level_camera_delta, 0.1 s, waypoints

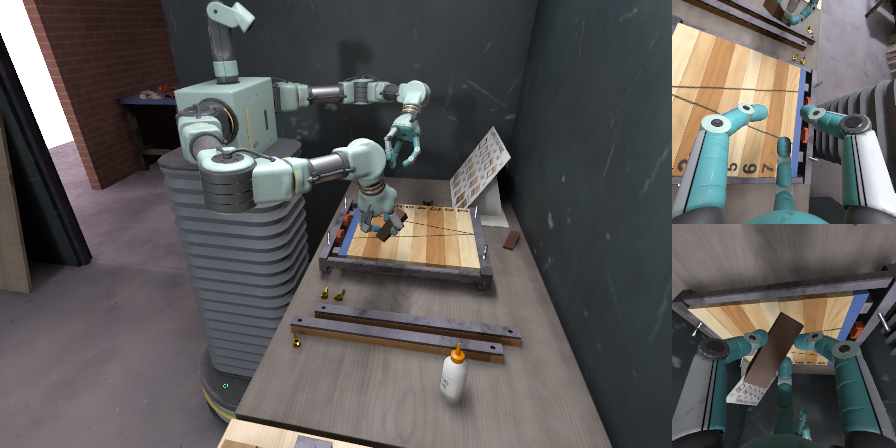R 111 459 834, 26 88 39, -64 -15 75, 31, tips 0 -29 147, 17 12 145, -17 11 145. L 173 380 1099, -33 71 -62, -72 -61 -31, 43, tips 0 30 147, 26 -15 147, -26 -15 147. Base. Camera 663, -1 48 88, 100 3 0

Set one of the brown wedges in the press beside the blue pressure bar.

R511489618509478477484t500517494i501490498m502489497 L498499499500500499499i500500500m500500500 B500500500
